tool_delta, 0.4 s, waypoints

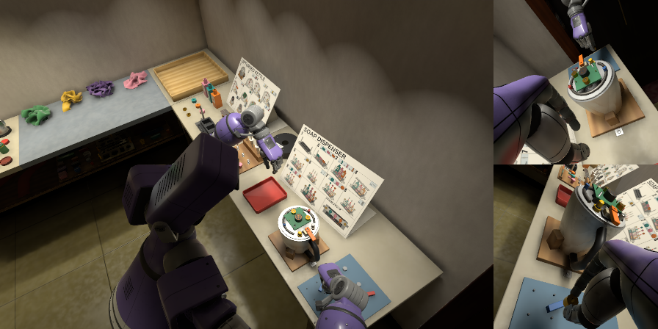R 149 1036 375, 0 100 0, -17 0 99, 4, tips 15 33 124, 16 61 125, 6 44 66, -10 41 58. L -1 891 779, 0 100 0, -63 0 78, 10, tips 15 -29 124, 16 -65 125, 7 -43 74, -10 -41 65. Base. Camera 1151, -8 74 67, 99 11 0

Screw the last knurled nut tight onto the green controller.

R516576427500500452496t502510498i501491497m500501497r500501498 L500500500500500500499t500499500i500501500m499500500r500500500 B500500500
